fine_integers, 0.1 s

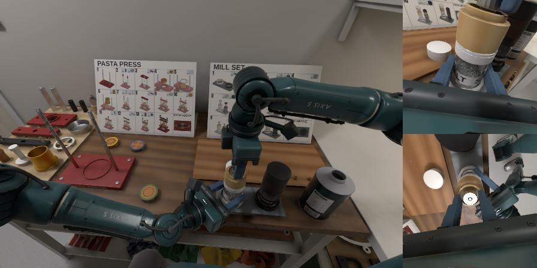R 364 -180 153, 0 0 -100, -97 26 0, 31. L 363 -182 55, 34 -92 -18, -94 -35 0, 51. Base. Camera 112 -22 499, 74 -20 -64, -26 -97 0
36357,-17986,15332,19066,-24931,13,3097,36281,-18165,5499,16208,-11220,13502,5098,0,0,0

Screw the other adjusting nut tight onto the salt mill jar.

36356,-17985,15332,23292,-21040,21,3097,36286,-18151,5499,16228,-11205,13483,4154,-4,-4,0
